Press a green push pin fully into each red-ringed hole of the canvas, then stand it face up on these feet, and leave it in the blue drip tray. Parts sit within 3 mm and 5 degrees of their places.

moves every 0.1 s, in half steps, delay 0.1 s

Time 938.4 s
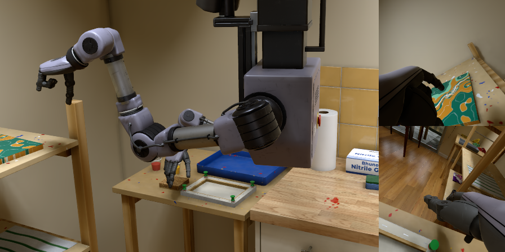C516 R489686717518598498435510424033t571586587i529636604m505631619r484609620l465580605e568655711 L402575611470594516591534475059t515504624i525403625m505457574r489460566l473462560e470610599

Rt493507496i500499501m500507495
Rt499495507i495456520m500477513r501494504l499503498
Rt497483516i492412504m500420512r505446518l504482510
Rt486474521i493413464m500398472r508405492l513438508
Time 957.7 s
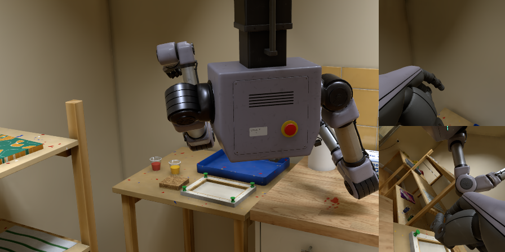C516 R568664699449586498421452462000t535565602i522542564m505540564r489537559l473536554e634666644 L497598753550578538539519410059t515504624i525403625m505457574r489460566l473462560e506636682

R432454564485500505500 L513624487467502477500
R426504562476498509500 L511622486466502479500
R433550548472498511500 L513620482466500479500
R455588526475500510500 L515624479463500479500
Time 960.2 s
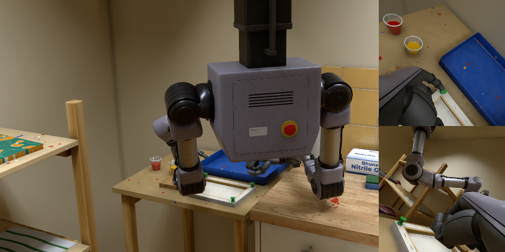C516 R551686712435573480428432484000t535565602i522542564m505540563r489537559l473536554e610670650 L507678739582556486529438427059t515504624i525403625m505457574r489460566l473462560e496663653

Lt553452489i503469486m500471545r500491533l500501514
Lt551428469i504461476m500418543r497450553l496478540
Lt518419454m500399513r492406530l487434536
Lt490439462m500426485r491407495l483419509
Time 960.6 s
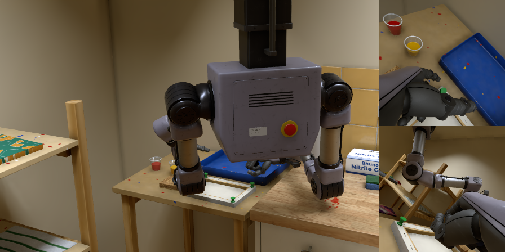C516 R551686712435573480428432484000t535565602i522542564m505540563r489537559l473536554e610670650 L507678739582556486529438427045t577445605i529367608m505403627r487433616l472454591e496663653

Li501494493m500469482l487441486
Lt490491496i500498498m500493495
Lt496503506i499506506m500525515r501506505l499496496
Lt491510513i498515513m500580513r505554522l505522514
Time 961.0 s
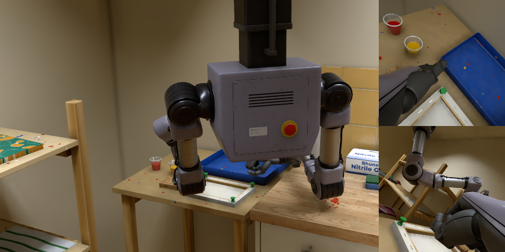C516 R551686712435573480428432484000t535565602i522542564m505540563r489537559l473536554e610670650 L507678739582556486529438427030t562400577i530359599m505353609r480357600l456380588e496663653

Lt482516515i497526519m500602472r509597497l514566510
Lt476516511m500574443r507589454l516580474
Lt482511506r503547442l511555452
Lt489506501i499507503m500503479l503517460
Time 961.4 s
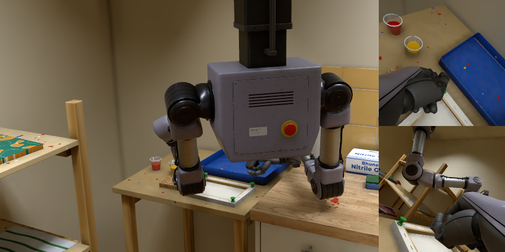C516 R551686712435573480428432484000t535565602i522542564m505540563r489537559l473536554e610670650 L507678739582556486529438427000t544415593i527382618m505458589r489454598l471447596e496663653

Lt497504500m500500493r500500489l500500484
Lt498502500m500499495r500499494l500499495
Rt500499501i500497503 Lm500499496
Rt499486512i499494525m500501502r500500501
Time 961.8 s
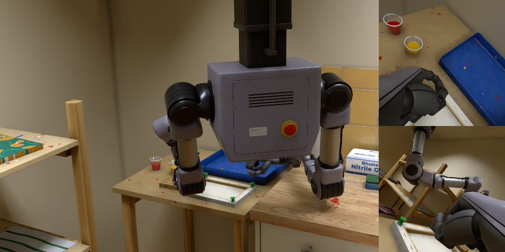C516 R551686712435573480428432484000t535565602i522542564m505540563r489537559l473536554e610670650 L507678739582556486529438427000t533422594i527389621m505460565r489463560l473464555e496663653

Rt494463523i500512552m500501505r500501503l500500501
Rt489440520i503551557m500501507r500501504l500501503
Rt484442508i505564536m500503508r500502506l500501504
Rt485460499i504547508m500503506l500501504
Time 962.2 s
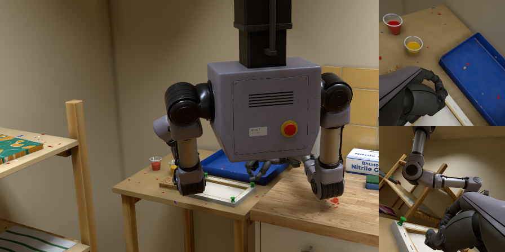C516 R551686712435573480428432484023t528518626i523570626m505541570r489538562l473537556e610670650 L507678739582556486529438427000t533422594i527389621m505460564r489462559l473464554e496663653

Rt490480496i502522497
Ri501509498r500501501
hold
hold
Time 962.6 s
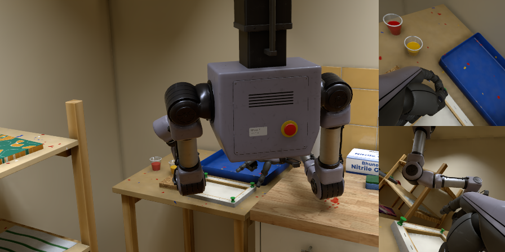C516 R551686712435573480428432484070t516489623i526604625m505544574r489540566l473537559e610670650 L507678739582556486529438427000t533422594i527389621m505460564r489462559l473464554e496663653

hold
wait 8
R497506501 L502522501
R496516502 L502546501
R496520502 L503558499
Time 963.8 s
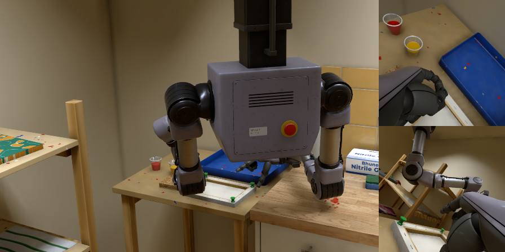C516 R551686713435573480428432484071t515488623i526604625m505544574r489540566l473537559e610670650 L507680739582556486529438427000t533422594i527389621m505460564r489462559l473464554e496663652

R496520502 L503562499
R496518502500498500500 L502550501
R496512502 L500534500
R495506504 L504516498
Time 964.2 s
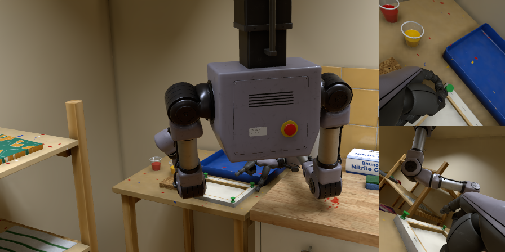C516 R550691713435573480429432484071t515488623i526604625m505544574r489540566l473537559e608670651 L508693739582555485529438427000t533422594i527389621m505460564r489462559l473464554e496665649

R493502507 L509506494
R490500508 L511502493
R489498507 L511502493
R492498505 L508502495
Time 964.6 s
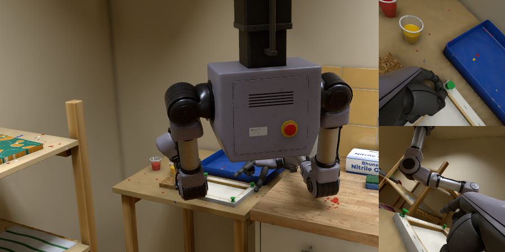C516 R548692714435573480429432484072t516487622i526604625m505544574r489540566l473537559e606670652 L509694738582556486529439427000t533422594i527389621m505460564r489462559l473464554e499665648

Li500502501
Rt498503501
Rt497503501 Li500504502
Rt497504501
R500492500501500503500t496504501 L503494499i500505502
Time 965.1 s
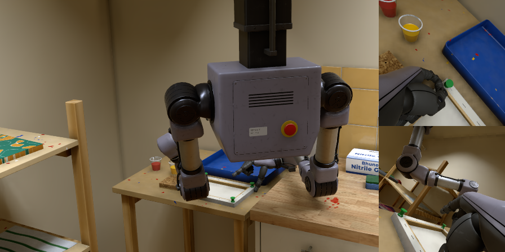C516 R548691715435573480428432484073t517486622i526604625m505544574r489540566l473537559e606670652 L510694738582556486530439426000t533422594i527388620m505460564r489462559l473464554e499666648

R500476500499500506500 L502478497501500498500
R499454497494498510500t496505501 L498458492504502498500i499506502
R497432493490496515500 L492440486505502496500
R493418489489494517500t496506501 L487426480506502494500i499507503
